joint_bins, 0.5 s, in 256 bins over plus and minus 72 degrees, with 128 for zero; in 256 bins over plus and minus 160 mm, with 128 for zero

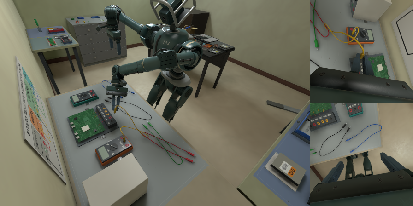R joints 124 37 -96 104 -60 98 -112, 396 -130 324, 0 0 -100, 0 -100 0, 110. L joints 109 22 -124 93 -112 86 -33, 568 217 147, 42 55 -72, 90 -34 27, 10. Torso joints 366. Base. Camera 745 795 709, -46 -59 -66, -82 57 6

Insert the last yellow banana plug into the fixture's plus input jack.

128 128 128 128 128 128 128 255 118 110 124 116 123 120 97 0 128 128 128 128
